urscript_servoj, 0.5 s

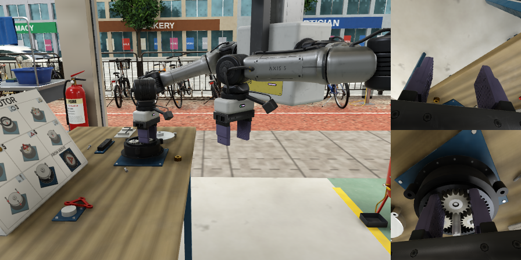R joints 67 37 -75 108 72 -95 123, 486 -147 82, 0 0 -100, 83 56 0, 38. L joints 94 57 -97 128 90 -86 -14, 406 235 169, 0 0 -100, 100 9 0, 60. Torso joints 335. Base. Camera 880 806 399, -51 -82 -27, -85 53 -1
servoj([1.1610, 0.6485, -1.3159, 1.8813, 1.2611, -1.6627, 2.1507]) # right
rq_move(153) # right
servoj([1.6399, 0.9917, -1.6876, 2.2303, 1.5654, -1.5027, -0.2440]) # left
rq_move(93) # left
set_torso([0.335])
set_base([0.000, 0.000, 0.0000])

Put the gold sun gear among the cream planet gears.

servoj([1.1824, 0.6458, -1.3015, 1.9107, 1.2877, -1.6931, 2.1621]) # right
rq_move(118) # right
set_base([0.000, 0.000, 0.0002])
